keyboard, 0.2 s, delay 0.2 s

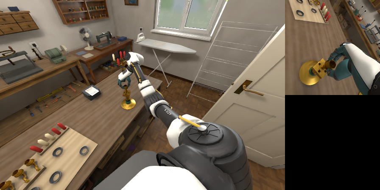R -133 482 557, 0 100 1, -97 0 -26, 24, tips 14 26 124, 24 65 125, 6 65 125, -10 40 66, -21 39 59. Base. Head -37 46. Camera 696, 0 72 69, 100 0 0

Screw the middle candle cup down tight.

> e23 x15 index 0 -1 0 middle 0 -1 -1 little 0 0 -1
